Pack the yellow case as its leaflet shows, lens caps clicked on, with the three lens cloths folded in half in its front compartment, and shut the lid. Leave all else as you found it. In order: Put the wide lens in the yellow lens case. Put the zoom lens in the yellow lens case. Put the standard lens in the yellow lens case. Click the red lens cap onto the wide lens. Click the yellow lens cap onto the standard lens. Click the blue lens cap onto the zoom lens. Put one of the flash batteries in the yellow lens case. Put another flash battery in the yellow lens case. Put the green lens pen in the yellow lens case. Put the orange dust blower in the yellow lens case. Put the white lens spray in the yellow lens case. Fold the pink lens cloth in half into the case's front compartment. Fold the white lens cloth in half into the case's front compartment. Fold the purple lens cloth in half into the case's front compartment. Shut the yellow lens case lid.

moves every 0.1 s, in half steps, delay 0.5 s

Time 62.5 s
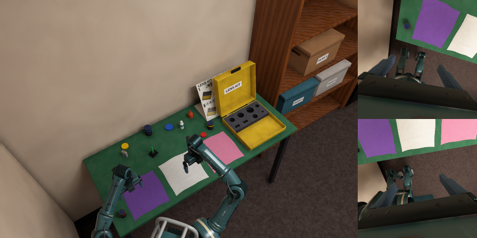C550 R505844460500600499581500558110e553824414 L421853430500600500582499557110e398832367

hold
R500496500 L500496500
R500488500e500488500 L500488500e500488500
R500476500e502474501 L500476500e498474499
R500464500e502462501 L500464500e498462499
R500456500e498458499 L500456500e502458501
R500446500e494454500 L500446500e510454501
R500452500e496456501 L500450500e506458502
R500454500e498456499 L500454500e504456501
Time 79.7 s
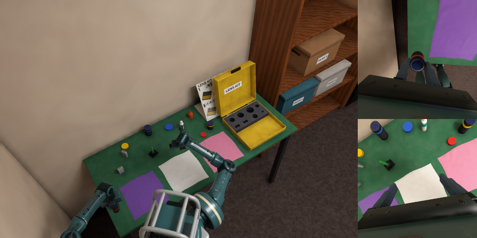C550 R481886524488590542596500527110e547870473 L390895429499600500593501537037e366823359

B519469541
B518471538
B515475533
B513479527
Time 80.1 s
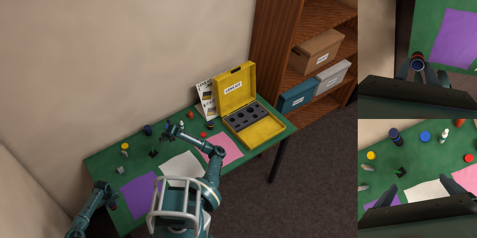C550 R461887540482590540591500541110e535870498 L385895433499600500586501550037e372824360

B510484521
B507489515
B503494508
hold
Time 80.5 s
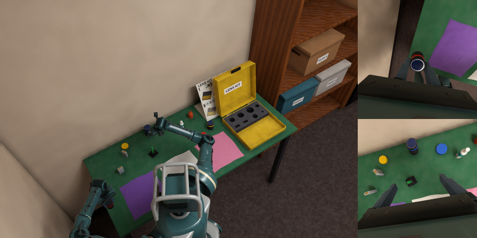C550 R442887552477590537585500552110e521870519 L380895435500600500579501561037e376824361

hold
hold
hold
hold
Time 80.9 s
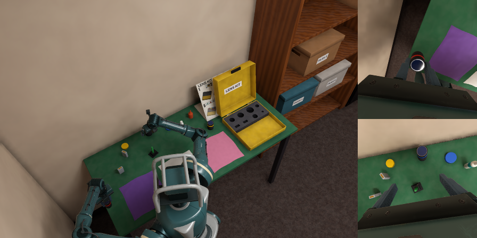C550 R431887557475590535581500558110e512870530 L377895436500600499575501566037e379824363

R499504504
R496510511498500499494
R492524525497500497500
R489536540495500496488
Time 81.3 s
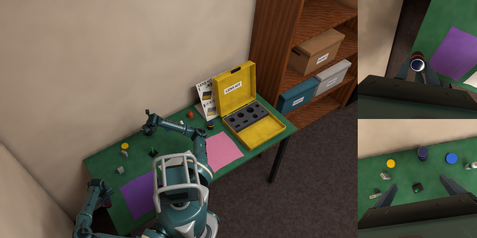C550 R430886557474590535581500558110e512870530 L377895436500600499575501567037e379823363

R485544550495500496500
R483548551495502496494
R484550554495502496500
R484550556493500496494
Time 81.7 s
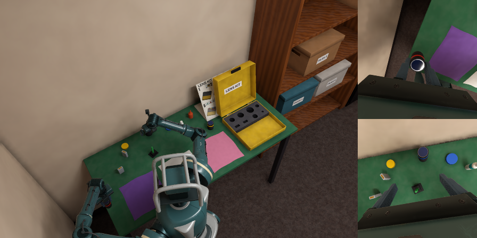C550 R430888558475590535581500559110e511870530 L377895436500600499575501567037e379823363

R484550556493500496500
R482548553495500496494
R484546549497500497500
R487538544497502497500
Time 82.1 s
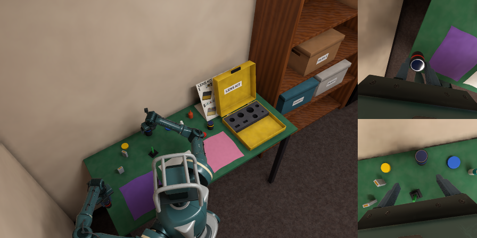C550 R427897568478592531581500558092e506872529 L377895436500600499575501567037e379823363

R492526531
R494514517499500497500
hold
R499500502
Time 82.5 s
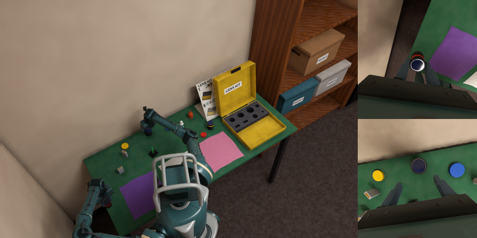C550 R423908580481595526581500558080e497873528 L377895436500600499575501567037e379823363

hold
hold
R499504502
R497510503500500500495
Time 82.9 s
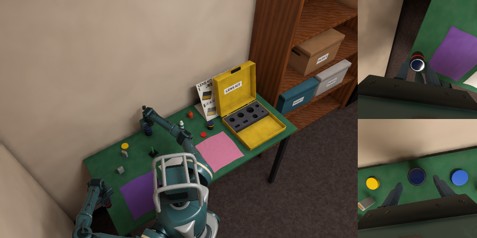C550 R421914587483596524582500558080e489872527 L377895436500600499575501567037e379823363

R494522506
R492534510501500503493
R492540512
R492538512
R493526508
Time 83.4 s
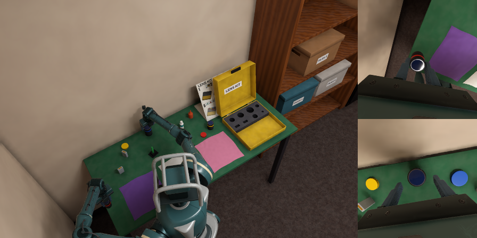C550 R421915587483596524582500558080e488872527 L377895436500600499575501567037e379823363

R496514505
hold
hold
R500500500
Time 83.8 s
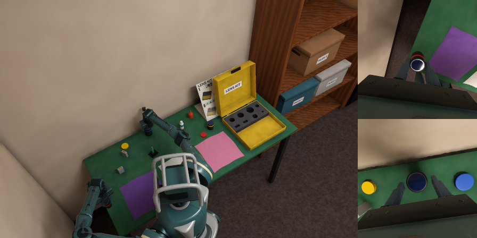C550 R420921589483595524582500557070e485873526 L377895436500600499575501567037e379824363

hold
R500500500500502500460
R500500500500502500460
R500500500500500500460
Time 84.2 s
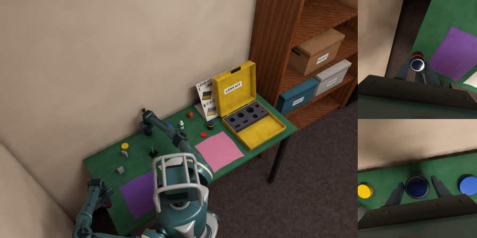C550 R419925590482595524582500558070e483873525 L377895436500600499575501567037e379823363

R502500501500500500460
R502500501500500500490
R502500501500500500490
R502500501500500500490
hold
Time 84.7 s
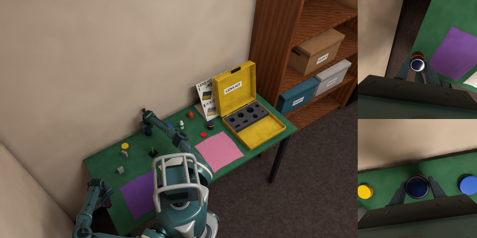C550 R419925590483595525582500557054e483873525 L377895436500600499575501567037e379823363

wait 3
R500492500
R503482499 L502500501
R502456494
R504436487 L504498499
R508424477 L506498500
R511424466 L508500503
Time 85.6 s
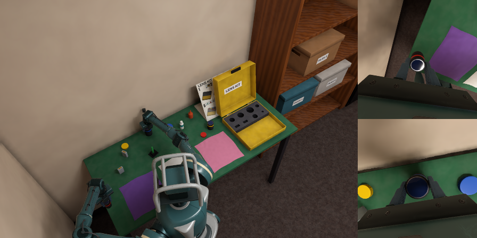C550 R419925590482595525582501557053e483873525 L377895436500600499575501567037e379823363

R516430451 L508500503
R518438439e545498511 L506500502
R516446432498498499500e541496509 L506498500
R513454429498496499500 L506498500
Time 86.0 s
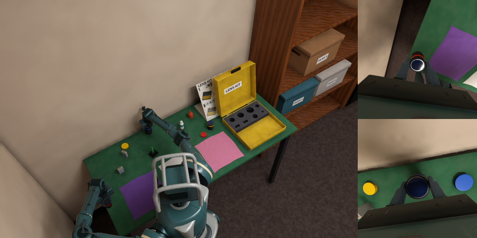C550 R420917589483595525582500557053e486872526 L377895436500600499575501567037e379823363

R505468422498492499500 L506500502
R497482415500488500500 L506500502
R490492410500484500500 L506500502
R486498409498482499500 L506498500
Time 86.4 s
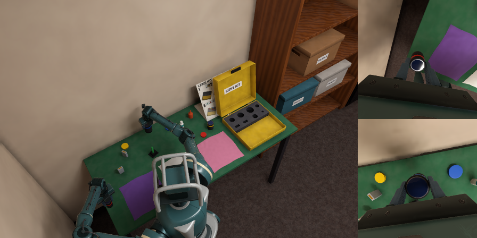C550 R423902579482595525582500557053e494871529 L379895437500600499575501567037e379823363

R484500408498482499500 L506498500
R484500408498482499500e496502499 L506500502
R484500408498482499500e499494502 L506500502
R484498408500482500500e492488504 L506500500
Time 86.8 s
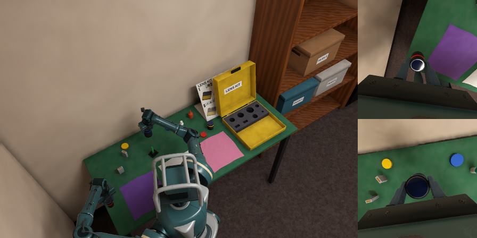C550 R424895562481595524579500562053e500872529 L380895437500600499575501567037e379823363

R486498409500482500500e487490502 L506500500
R486500409498482499500e480488502 L506500502
R486500409498482499500e475490500 L506498502
R485498411500482500500e469490498 L506498502
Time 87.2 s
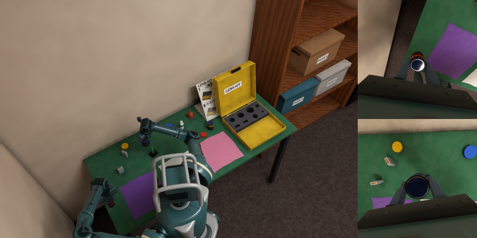C550 R421894543479595521570500571053e501874528 L381895437500600499575501567037e379823364

R486498415500482500500e467488497 L506500500
R489498427500486500500e469486498 L506500500
R494498449498490499500e477488499
R496498473498494499500e487490500
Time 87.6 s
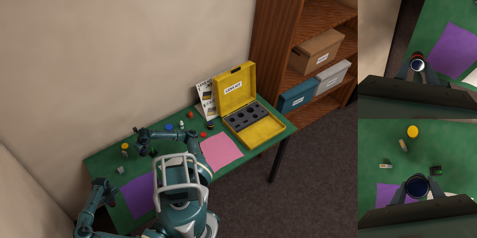C550 R418895523476595518560500580053e498872529 L383895438500600499575501567037e379823364

R497500489e494494500
Re499496502
R500498500 L500500500
hold
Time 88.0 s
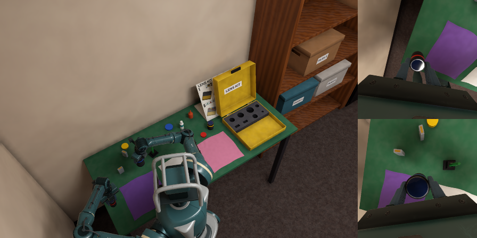C550 R415895505475595516550499587053e491869529 L384895438500600499575501567037e379823365

B500500499
B499497493
B497491482
B495484468
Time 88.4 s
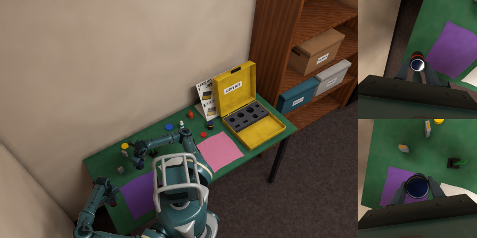C550 R414895501475596514547500588053e489868529 L384895438500600499575501567037e379823365

L505498504500500500500 B493478456
B492473447
B490470439
B489468434
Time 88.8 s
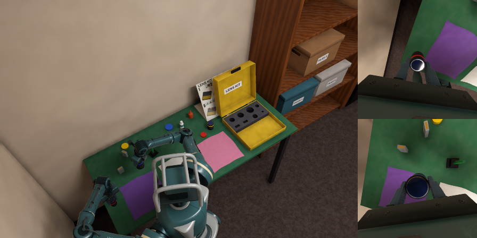C550 R416895503475596515548499587053e491868529 L385895440500600500576500565037e379823366

B489466431
B489467433
L498500499 B489468436
B490471440
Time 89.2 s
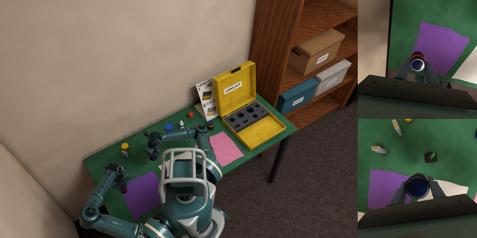C550 R439895520477596518560500580053e514868535 L400895462500600500584500554037e383823386

B492475448
B494480458
B496485471
B498492484
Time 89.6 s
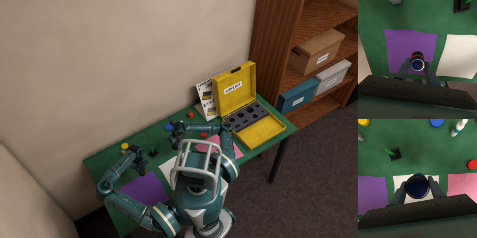C550 R476895538481596522575500566053e552868537 L426895489500600499593500536037e394823419

hold
B500498500
B500496501
B500492500
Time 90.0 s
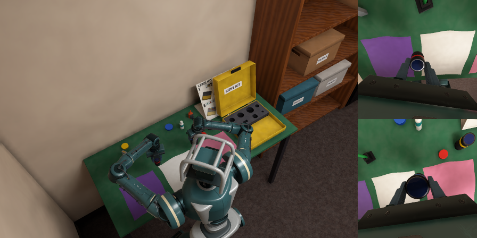C550 R505895546484596525584500554053e582868534 L448895505500600500598500522037e406823442

B501489500
B501487500
B501485500
B500482500
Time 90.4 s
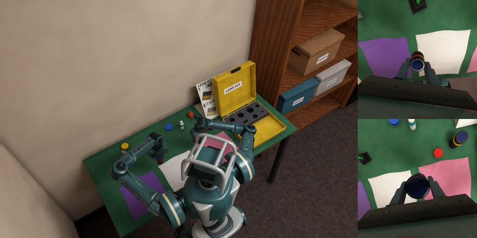C550 R508895547485596525585499553053e587868533 L450895507500600500598500520037e409823446

B500479500
B501477500
B501476500
B501474500
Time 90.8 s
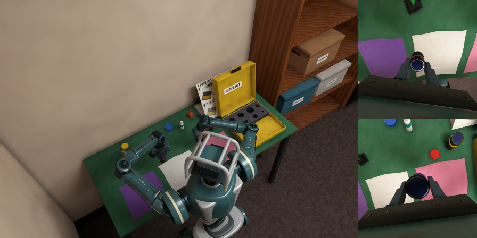C550 R512895550485596525585500553053e590868535 L454895510500600500598500520037e413823448

B501472500
B502469500
B502468500
B502466500
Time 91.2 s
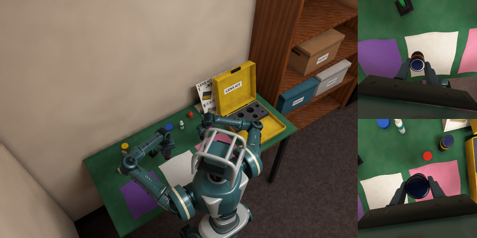C550 R520895555485596525585500553053e598868540 L462895515500600500598500520037e420823453

B501465500
B501464500
B501463500
B502462500
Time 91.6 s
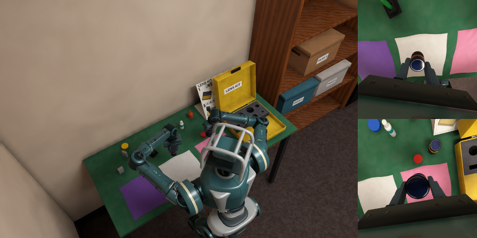C550 R531895562485596525585500553053e608868547 L473895522500600500598500520037e430823460

B502461500
B502461500
B502460501
B502460501
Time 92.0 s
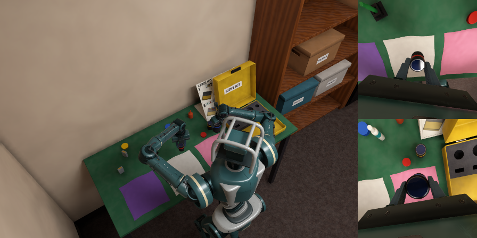C550 R542895569485596525585500553053e621868555 L484895529500600500598500520037e443823468

B501460500
B501461500
B502461500
B502461500
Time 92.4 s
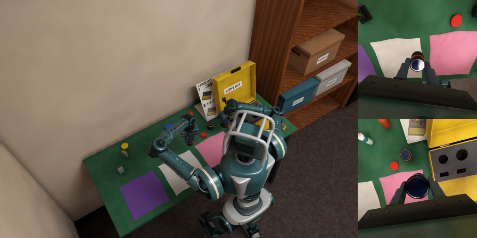C550 R557895580485596525585500553053e635868565 L500895540500600500598500520037e457823478

B502462500
B501463500
B501464500
B502465500
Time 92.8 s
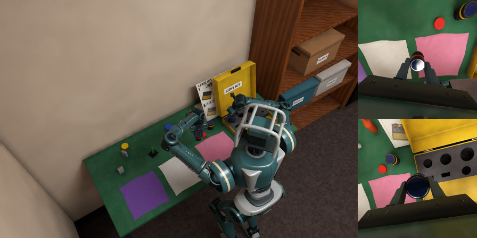C550 R572895590485596525585500553053e649868575 L514895550500600500598500521037e471823487

B502466500
B501468500
B501470500
B501472501
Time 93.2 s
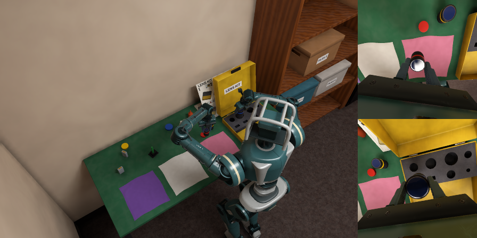C550 R585895599485596525585500553053e663868584 L528895559500600500598500520037e485823497

B501474501
B501475500
B501478500
B501480500
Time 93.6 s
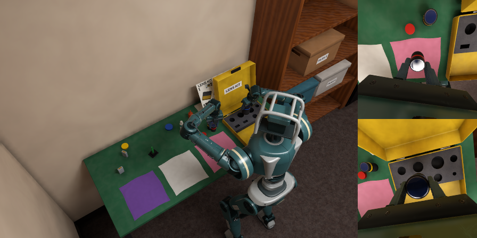C550 R598895607485596525585500553053e675868593 L540895568500600500598500520037e497823505

B501483500
B501485500
B501488500
B500490500
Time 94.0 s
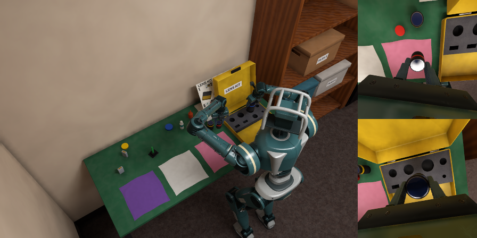C550 R607895614485596525585500553053e684868599 L549895574500600500598500521037e507823512

B500493500
B500495500
hold
hold
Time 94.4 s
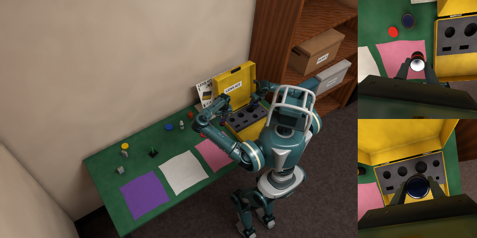C550 R612895617485596525585500553053e691868604 L554895577500600500598500521037e513823516

hold
R499504504
R496512511
R491528522
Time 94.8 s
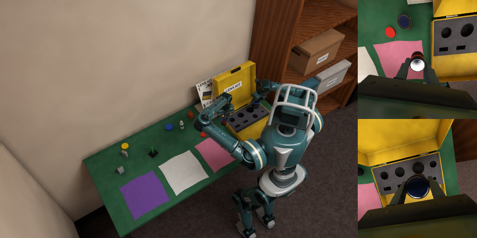C550 R615895619485596525585500553053e694868606 L557895579500600500598500521037e516823518

R485544533502502501500
R482554536
R484554535503500503500
R488550523
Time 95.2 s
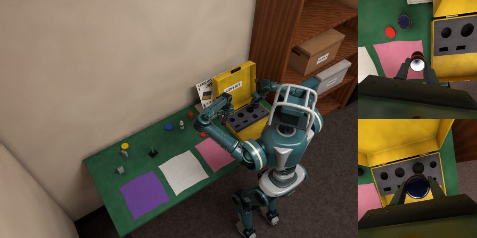C550 R615895620485596525585500553053e694868606 L557895579500600500598500521037e516823518

R494542511
R499528504
R500514500
hold
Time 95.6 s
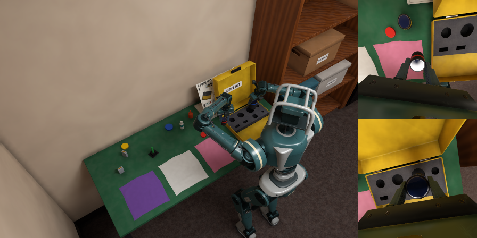C550 R611905627485595526585500552053e692871605 L557895579500600500598500521037e516823518

hold
hold
R500500500
R500502500
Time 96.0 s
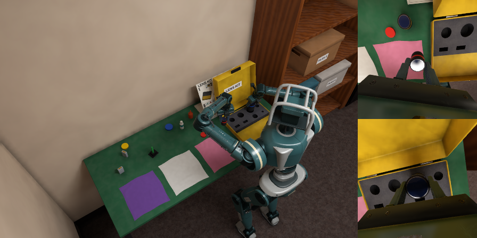C550 R610914629484595526585500553053e692875604 L557895579500600500598500521037e516823518

R500506500
R498510499
R499516497
R501520498
R500522500
R500522500
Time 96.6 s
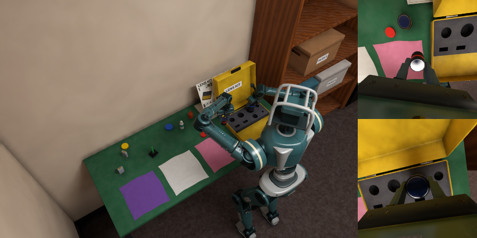C550 R610914629484595526585500552053e692875603 L557895579500600500598500521037e516823518

R500522500
R501520498
R501512498
R501510498
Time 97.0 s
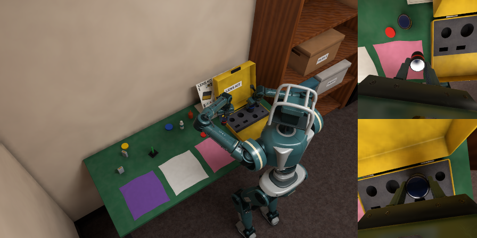C550 R610917629484595526585500552053e692877603 L557895579500600500598500521037e516823518

hold
hold
hold
hold
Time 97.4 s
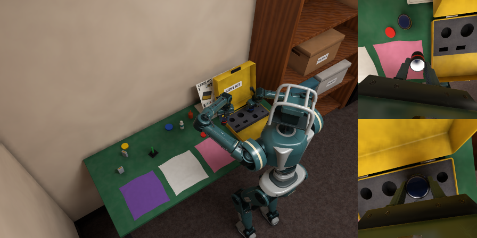C550 R610922629484595527585500552053e693878602 L557895579500600500598500521037e516823518

R501508498
hold
R501506498
hold
R500506500498500499510
R500504500498500499509
R500502500501500498516
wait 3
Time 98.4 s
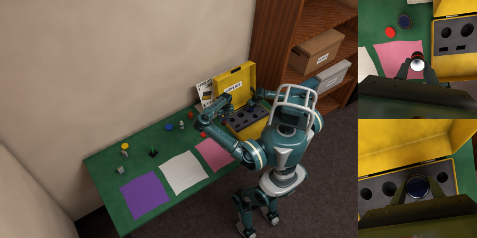C550 R610922629483595527585500552053e693878602 L557895579500600500598500521037e516823518

hold
hold
R501494498 L504502506
R503484497 L512504515
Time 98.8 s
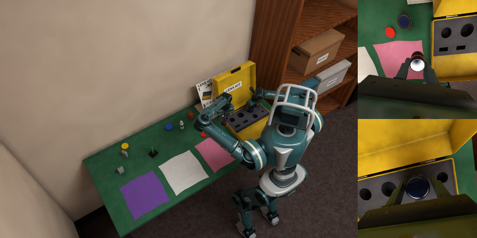C550 R610923629484595526585500552070e692878602 L557895579500600500598500521037e516823518

R506466494 L523508533
R511450491 L534512549
R517440493 L545516561
R525438496e521468507 L549520567502500501500
R535438503 L547530566
R544442508 L541540560
